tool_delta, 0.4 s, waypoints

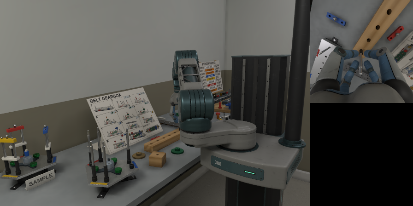R 126 392 1317, 0 100 0, -61 0 79, 28, tips 0 -24 157, 23 0 158, 0 24 157, -23 0 158. Base. Camera 492, -1 22 98, 100 4 0

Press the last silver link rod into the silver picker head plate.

R501500536500500500501i500500500m500500500r500500500 B500500500
